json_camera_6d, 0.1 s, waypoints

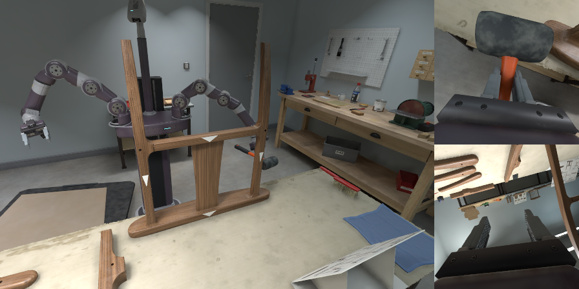R -831 -11 1041, 57 66 -49, 81 -34 47, 70. L 294 99 1500, 26 97 1, -82 23 -53, 26. Base. Camera 1588, 3 -90 -43
{"right": {"position": [-0.831, -0.011, 1.041], "rotation": [-0.147, 0.665, 0.732, 0.810, -0.344, 0.475], "gripper": 0.070}, "left": {"position": [0.294, 0.099, 1.500], "rotation": [0.512, -0.126, -0.850, -0.819, 0.225, -0.527], "gripper": 0.026}, "base": [0.000, 0.000, 0.000]}

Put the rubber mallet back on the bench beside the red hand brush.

{"right": {"position": [-0.835, -0.010, 1.041], "rotation": [-0.149, 0.667, 0.730, 0.807, -0.345, 0.479], "gripper": 0.070}, "left": {"position": [0.292, 0.095, 1.498], "rotation": [0.510, -0.128, -0.851, -0.821, 0.224, -0.526], "gripper": 0.000}, "base": [0.008, 0.017, -0.013]}
